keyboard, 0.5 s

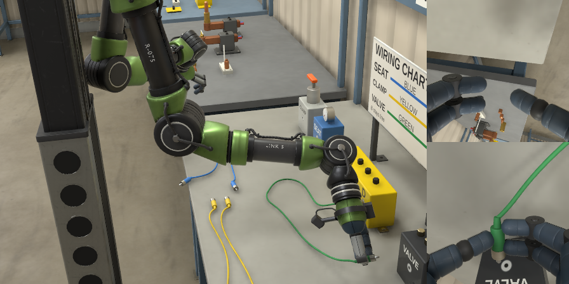R 283 784 959, 27 95 -19, 18 14 97, 7, tips 0 -12 128, 12 12 130, -12 12 130. L -115 715 1825, 21 83 51, -97 22 5, 23, tips 0 21 129, 12 -19 130, -12 -19 130. Base. Camera 849, -2 45 89, 100 5 0

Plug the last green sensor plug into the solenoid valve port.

R> d29 f13 s7 k5 q10 j13 x7
